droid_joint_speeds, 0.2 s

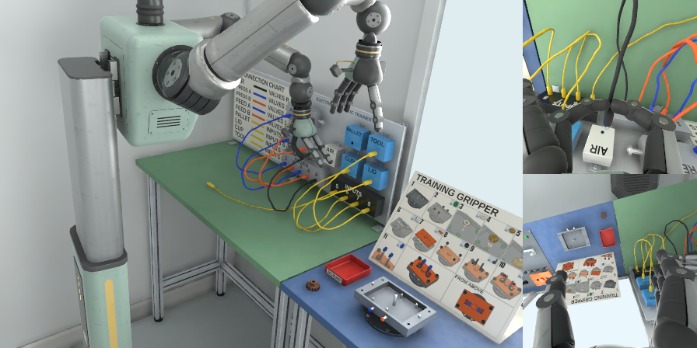R joints 151 44 -136 108 -81 38 51, 479 -313 1337, 0 0 -100, 0 100 0, 126, tips 0 -75 145, 23 74 147, 0 74 147, -23 74 147. L joints 95 17 -109 86 -66 4 82, 579 43 1060, 8 -10 -99, -21 97 -11, 0, tips 0 10 129, 23 -103 128, 0 -8 130, -23 -101 131. Torso joints 912. Base. Camera -312 -1207 1707, 46 78 -42, 88 -48 6

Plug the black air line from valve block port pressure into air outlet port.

[0.01, 0.00, 0.00, 0.01, 0.00, 0.00, 0.01, 0.00, 0.000, 0.000, 0.000, 0.000, 0.000, 0.000, 0.000, 0.000, 0.000, 0.000, 0.000, 0.000, -0.16, -0.30, -0.11, -0.84, 0.14, 0.22, -0.53, 1.00, 0.000, 0.000, 0.000, 0.000, 0.000, 0.000, 0.000, 0.000, 0.000, 0.000, 0.000, 0.000, 0.000, 0.000, 0.000, 0.00]
